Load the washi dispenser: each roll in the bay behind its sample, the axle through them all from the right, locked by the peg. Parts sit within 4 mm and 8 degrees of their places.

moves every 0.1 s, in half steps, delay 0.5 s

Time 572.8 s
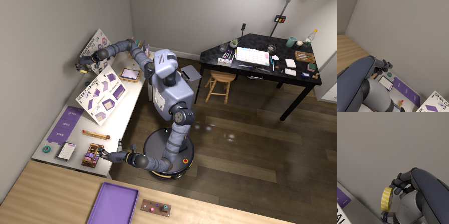C555 R361775527463593502407463496045t515514625i521576626m504573626r488569622l472571609e436767596 L433771382452531582587504550096t515512623i521394624m504394625r487393622l472396602e513827377

R513558387482502495500
R518564391480506494500
R522568393479508492500e461528421
R524574397475510490500e468532416
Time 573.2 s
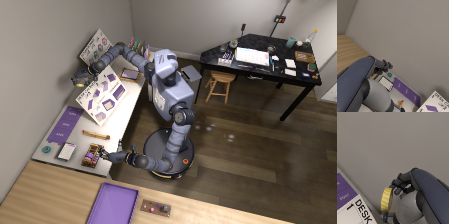C555 R361781500465594495408465486045t515514625i521576626m504573626r488569622l472571609e422765582 L434771382452531582587504550096t515512623i521394624m504394625r487393622l472396602e513827377

R526576400472514490500e474540422
R529580405472516490500e480550418
R528582406472516490500e488558418
R528584406472516490500e495562418
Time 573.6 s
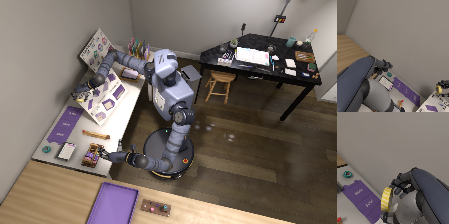C555 R364796472469594483406468492045t515514625i521576626m504573626r488569622l472571609e408771561 L433771382452531582587504550096t515512623i521394624m504394625r487393622l472396602e513827377

R529586408472516490500e503566420
R529588412472516490500e511566421
R527588416473514491500e519568426
R523586428479512492500e522562438
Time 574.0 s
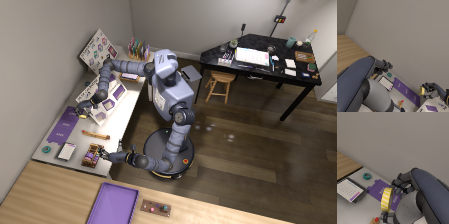C555 R369810453474591469404474506045t515514625i521576626m504573626r488569622l472571609e404778548 L434771382452531582587504550096t515512623i521394624m504394625r487393622l472396602e513827377

R518578443481510493500e523552447
R511564462487506494500
R508548479492504498500
R505526492
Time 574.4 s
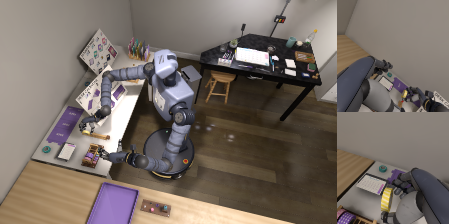C555 R375828433476586454403485521045t515514625i521576626m504573626r488569622l472571609e405791530 L433771382452531582587504550096t515512623i521394624m504394625r487393622l472396602e513827377

R502510499
hold
hold
Rm500509500r500508500l500508500
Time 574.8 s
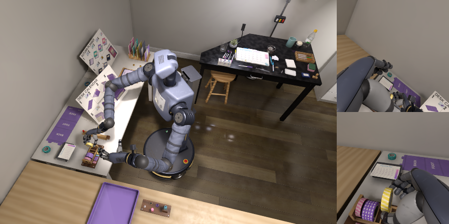C555 R379846419477580444405494530045t515514625i521576626m504573626r488569622l472571609e410804518 L434771382452531582587504550096t515512623i521394624m504394625r487393622l472396602e513827377

Rm500515501r500515501l503507500
Rm501517502r501517502l503515498
Rm501517501r500517500l500515497
Rm501517499r499517499l497514497
